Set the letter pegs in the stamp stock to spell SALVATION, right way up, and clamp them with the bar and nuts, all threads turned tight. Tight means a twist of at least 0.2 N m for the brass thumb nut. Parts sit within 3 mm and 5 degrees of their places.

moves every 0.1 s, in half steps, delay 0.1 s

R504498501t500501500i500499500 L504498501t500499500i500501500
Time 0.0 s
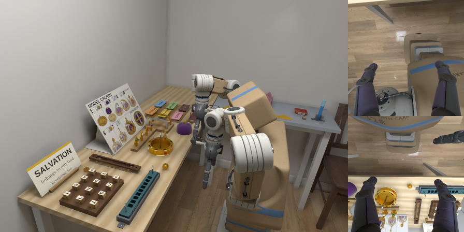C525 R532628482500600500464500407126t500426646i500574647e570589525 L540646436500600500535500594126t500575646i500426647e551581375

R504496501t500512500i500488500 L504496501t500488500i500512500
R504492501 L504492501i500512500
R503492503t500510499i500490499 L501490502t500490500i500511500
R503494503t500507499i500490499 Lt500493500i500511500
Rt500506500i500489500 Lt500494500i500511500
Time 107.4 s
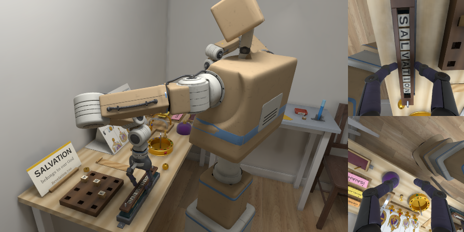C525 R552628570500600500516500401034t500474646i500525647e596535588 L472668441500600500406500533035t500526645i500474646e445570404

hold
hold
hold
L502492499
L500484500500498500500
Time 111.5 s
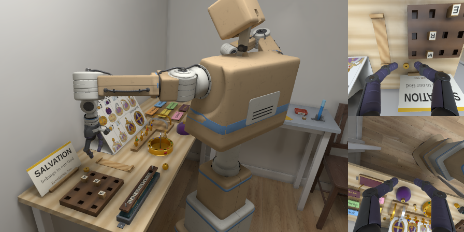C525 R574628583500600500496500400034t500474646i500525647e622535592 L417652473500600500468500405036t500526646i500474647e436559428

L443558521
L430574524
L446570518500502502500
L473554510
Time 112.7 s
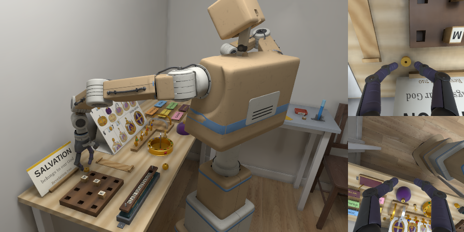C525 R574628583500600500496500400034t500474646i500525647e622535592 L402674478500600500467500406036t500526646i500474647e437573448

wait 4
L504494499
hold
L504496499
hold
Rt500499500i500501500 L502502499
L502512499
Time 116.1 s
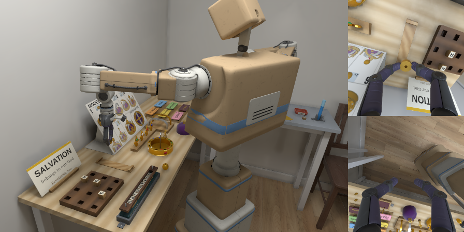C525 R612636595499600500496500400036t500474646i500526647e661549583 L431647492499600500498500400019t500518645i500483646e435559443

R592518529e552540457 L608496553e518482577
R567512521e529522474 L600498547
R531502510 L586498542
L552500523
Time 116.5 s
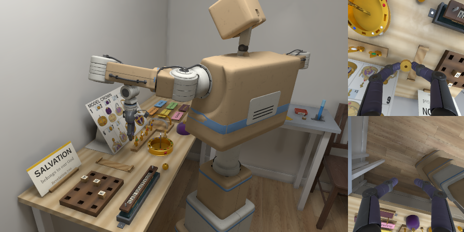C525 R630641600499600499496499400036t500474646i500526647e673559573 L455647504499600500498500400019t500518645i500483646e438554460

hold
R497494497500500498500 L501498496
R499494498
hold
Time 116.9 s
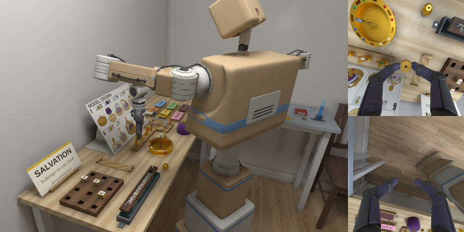C525 R631641601500600500496500400036t500474646i500526647e673558573 L461648507500600500498500400019t500518645i500483646e440555465

hold
L500498498
L499500498
L497500497
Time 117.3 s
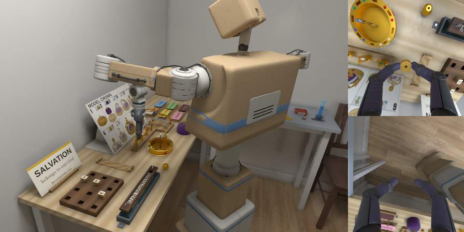C525 R631641601500600500496500400036t500474646i500526647e673558573 L462648508500600500498500400019t500518645i500483646e440555465

hold
hold
hold
B500499502
B500497507
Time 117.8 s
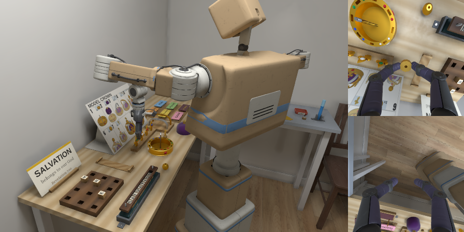C525 R631641601500600500496500400036t500474646i500526647e673558573 L461648508500600500498500400019t500518645i500483646e440555465

B500495515
B500492524
B499489531
B499486539
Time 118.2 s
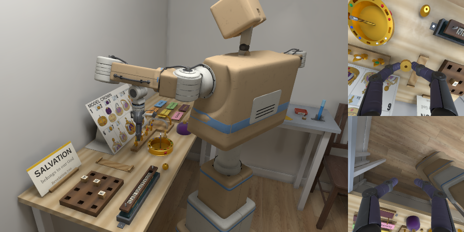C525 R626641606500600500502500400036t500474646i500526647e670558579 L462648503500600500503500400019t500518645i500483646e442555461

B500483548
B500481554
B500478561
B500476566
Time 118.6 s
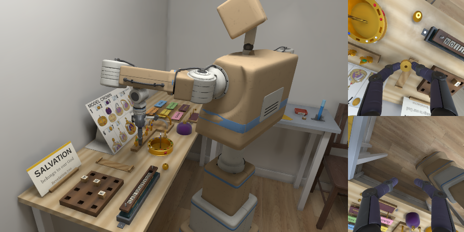C525 R613641617500600500516500401036t500474646i500526647e661558596 L465648493500600500518500402019t500518645i500483646e451555448

B500474572
B500473576
B501472579
B501471581
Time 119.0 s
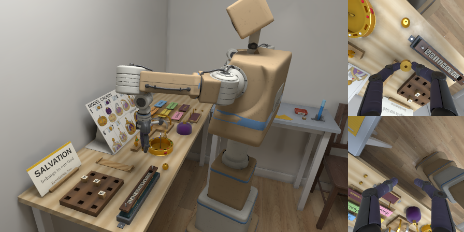C525 R591641631500600500536500407036t500474646i500526647e643558619 L472648478500600500538500408019t500518645i500483646e467555432

B501470585
B500471584
B500470586
B500470585
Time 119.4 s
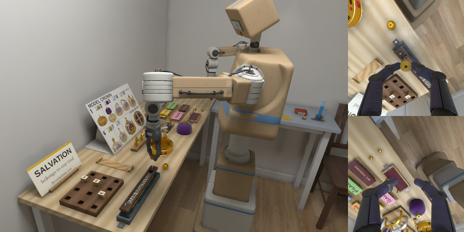C525 R562641640501600500558499419036t500474646i500526647e615558642 L484648462500600500560500420019t500518645i500483646e491555417

B501469585
B501471580
B500472578
B500473575
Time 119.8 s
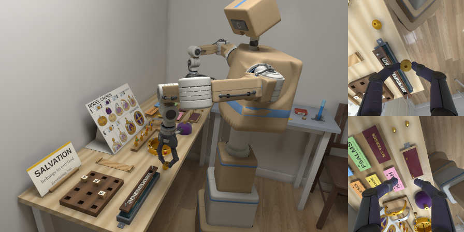C525 R531641642501600500576499435036t500474646i500526647e582558657 L499648451500600500577500437019t500518645i500483646e517555408

B500475570
B500477566
B500480558
B500481554
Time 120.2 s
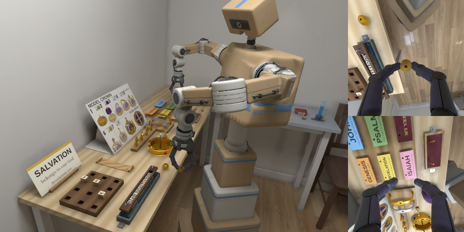C525 R507641638501600500588500452036t500474646i500526647e553558663 L514648444500600500589500454019t500518645i500483646e541555406

B500483547
B500486538
B500489531
B500492523
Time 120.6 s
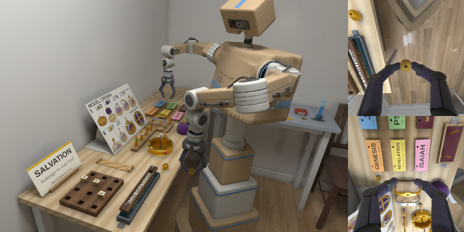C525 R491641633501600500593499464036t500474646i500526647e532558663 L524648442500600500594500466019t500518645i500483646e556555408

B500495514
B500497507
hold
hold
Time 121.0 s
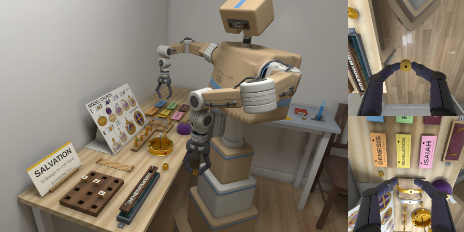C525 R487641631501600500595500468036t500474646i500526647e525558663 L527648441500600500595500469019t500518645i500483646e562555409

hold
R486508499
R464522497
R429544495e434482457 Le496500501
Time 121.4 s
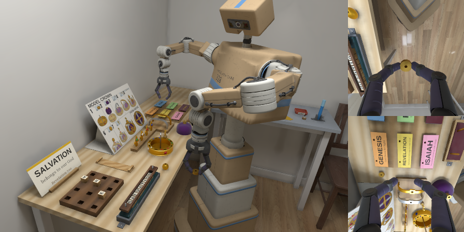C525 R484642631501600500595499467036t500474646i500526647e524557662 L527648441500600500595500469019t500518645i500483646e562555409

R401562492e412500437
R390576487500500502500e406526423
R392578486e412542413
R420574491
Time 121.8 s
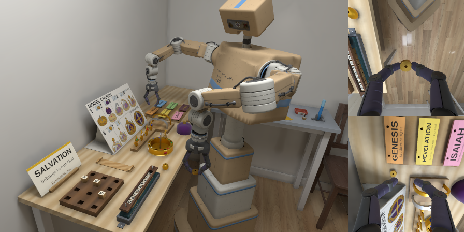C525 R463657630502600500594499467036t500474646i500526647e508557650 L526648441500600500595500469019t500518645i500483646e562555409

R452562494
R480554497
R496544499
R502528500
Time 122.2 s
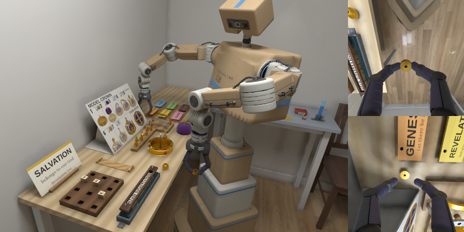C525 R454670629501600500594499467036t500474646i500526647e497566637 L527648441500600500595500469019t500518645i500483646e562555409

R502514499
hold
hold
hold
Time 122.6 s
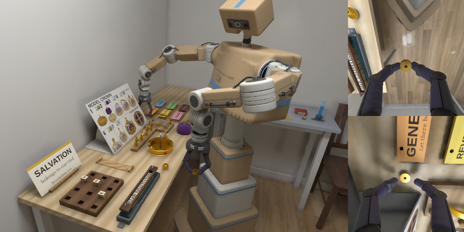C525 R454674629500600500594500467036t500474646i500526647e497569636 L527648441500600500595500469019t500518645i500483646e562555409

hold
hold
hold
R502494499
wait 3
R502506500
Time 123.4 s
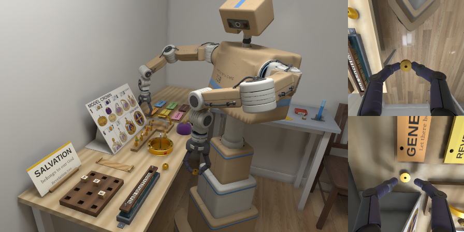C525 R454673629500600500594500467036t500474646i500526647e497569636 L527648441500600500595500469019t500518645i500483646e562555409

R502518500
R502522500
R502520499t500505500i500495500
R502512499
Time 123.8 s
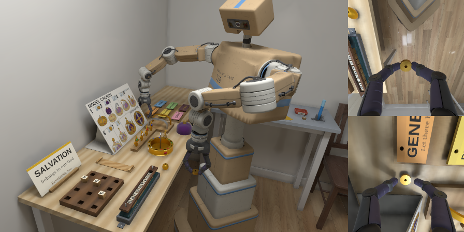C525 R454677629500600500594500467036t500474646i500526647e496571634 L527648441500600500595500469019t500518645i500483646e562555409

Rt500505500i500495500
Rt500505500i500494500
Rt500502499i500497499
Rt500509497i500487495
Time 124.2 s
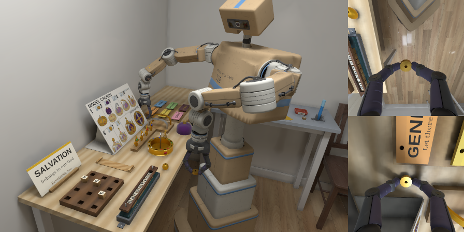C525 R453679629500600500594500467025t500479646i500521647e496572633 L527648441500600500595500469019t500518645i500483646e562555409

Rt500516493i500476489
Rt500521491i500470485
R504494499i500471486
R504480499
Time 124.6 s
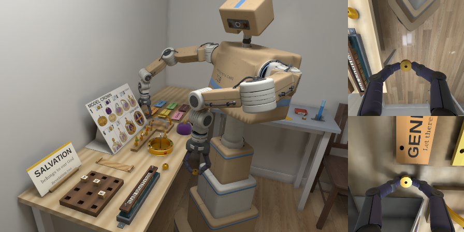C525 R453679629500600500594500467020t500482645i500518645e496572633 L527648441500600500595500469019t500518645i500483646e562555409

R502462499
R502436499
R506410499
R524394494
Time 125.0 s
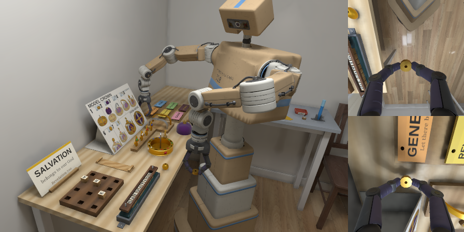C525 R453672629500600500594500467019t500482645i500518645e497568637 L527648441500600500595500469019t500518645i500483646e562555409

R548392487
R584406475
R610424463
R606450446500492498500e535484533
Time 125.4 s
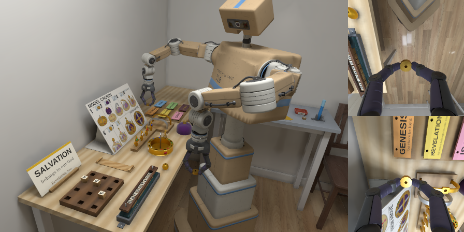C525 R462652626499600500594501467019t500482645i500518645e506557649 L527648441500600500595500469019t500518645i500483646e562555409

R580476427499480498500e499486496
R553490400499454496500
R537496382501428496500
R534498370500412498500
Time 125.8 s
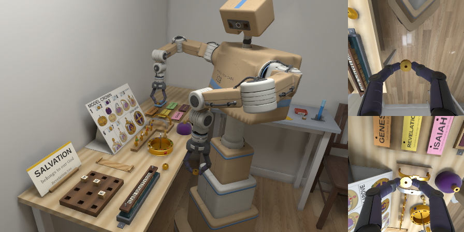C525 R479645611499600500599501483019t500482645i500518645e508554651 L527648441500600500595500469019t500518645i500483646e562555409

R534498370499408498500
R536496369499404498500
R536496369500402498500
R532496370500404500500e454490367
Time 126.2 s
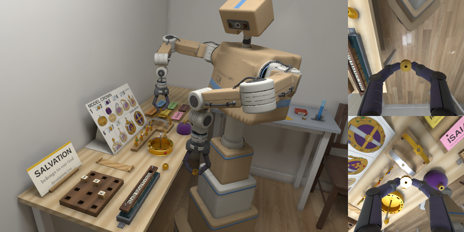C525 R485645584500600501588500548019t500482645i500518645e493552631 L527648441500600500595500469019t500518645i500483646e562555409

R532498372498408500500e470490371
R532498370498406500500e484490366
R533498374498406500500
R529494383498406500500
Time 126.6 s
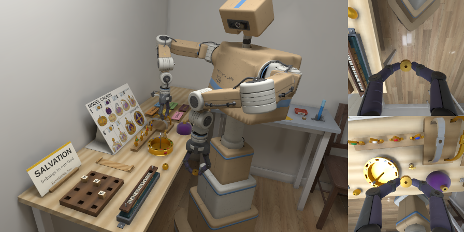C525 R491645556500600501536499593019t500482645i500518645e486550602 L527648441500600500595500469019t500518645i500483646e562555409

R525498397498404500500
R517498430498404500500
R511496466498404501500 Lt500479491i500528487
R504496491498406501500
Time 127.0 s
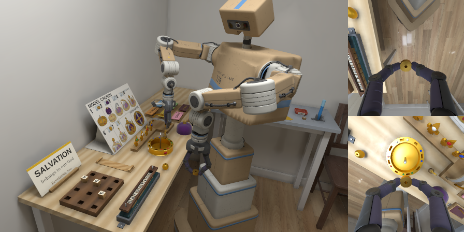C525 R496645535500600501468499595019t500482645i500518645e488549581 L527648441500600500595500469019t500518645i500483646e562555409

R502498500500406500500
R501498502500412500500
R501496502498424500500
R501496502498448500500
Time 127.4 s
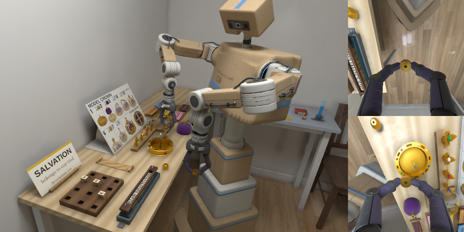C525 R496645533500600500412500547019t500482645i500518645e489546578 L527648441500600500595500469019t500517645i500482646e562555409

R501498504500474500500e504488493
R501498504500490500500
hold
R501498502
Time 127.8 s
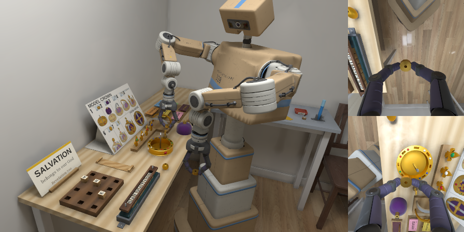C525 R496645533500600500405500531019t500482645i500518645e490544577 L527648441500600500595500469019t500517645i500482646e562555409

hold
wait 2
R503498505
R502500507
hold
